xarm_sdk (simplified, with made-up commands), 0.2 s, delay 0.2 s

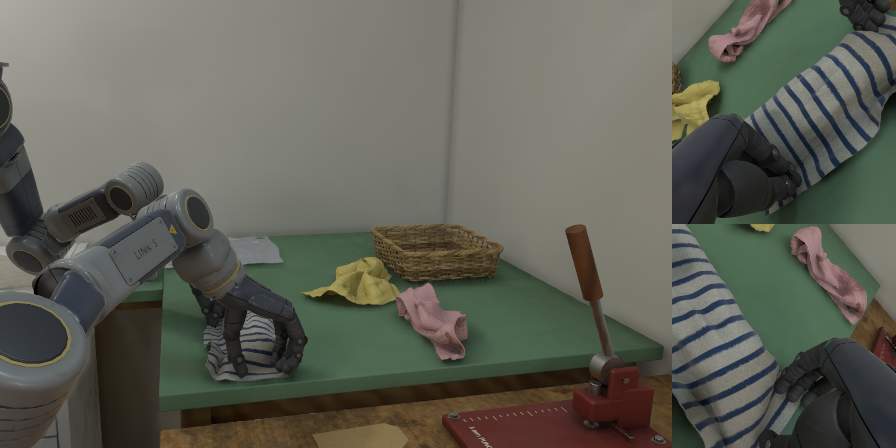R 482 -73 18, 0 0 -100, 95 30 0, 36, tips 15 22 124, 21 72 126, 4 72 126, -12 73 122, -27 75 109. L 430 120 16, 0 0 -100, -98 18 0, 0, tips 14 -48 124, 22 -52 126, 5 -48 126, -13 -47 122, -28 -49 109. Base. Camera 372 -865 385, 25 94 -21, 97 -26 2
right.set_servo_cartesian([482.2, -73.5, 18.1, 179.9, 0.1, 107.5])
right.set_gripper_position(315)
right.move_thumb(15.3, 21.5, 124.4)
right.move_index(21.1, 72.0, 125.7)
right.move_middle(3.9, 72.1, 125.5)
right.move_ring(-12.4, 72.9, 121.8)
right.move_little(-27.4, 74.8, 109.2)
left.set_servo_cartesian([430.4, 120.2, 15.8, 179.9, 0.1, -100.4])
left.set_gripper_position(0)
left.move_thumb(14.4, -48.5, 123.9)
left.move_index(22.1, -52.1, 126.2)
left.move_middle(4.7, -48.1, 125.8)
left.move_ring(-13.0, -47.1, 121.7)
left.move_little(-27.9, -48.9, 109.0)
base.move(0.0, 0.0, 0.0)

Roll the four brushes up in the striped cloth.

right.set_servo_cartesian([482.2, -73.3, 18.1, 179.9, 0.1, 107.5])
right.move_thumb(15.5, 21.6, 124.5)
right.move_little(-27.3, 74.7, 109.2)
left.set_servo_cartesian([419.5, 123.0, 15.3, 179.8, 0.1, -100.4])
left.move_thumb(20.6, -85.2, 102.2)
left.move_index(18.4, -28.7, 114.5)
left.move_middle(5.0, -35.5, 118.8)
left.move_ring(-13.0, -47.0, 121.7)
left.move_little(-27.8, -48.9, 108.9)
